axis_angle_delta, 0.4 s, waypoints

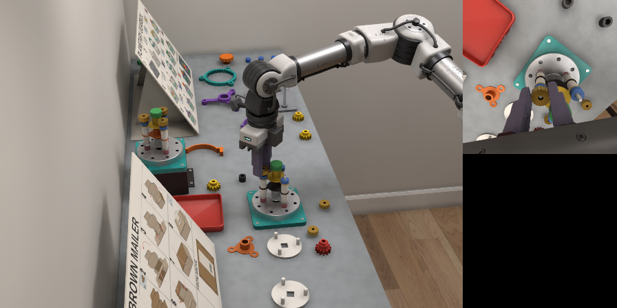R 707 -232 924, 0 0 -100, -67 -74 0, 23. Base. Camera 900 930 1740, -9 -83 -55, -99 12 -3

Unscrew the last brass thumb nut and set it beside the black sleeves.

position: 0.1 0.5 0.0; rotation: -0.01 0.00 1.00 52.4; gripper: 1.4
base: 0.0 0.0 0.0
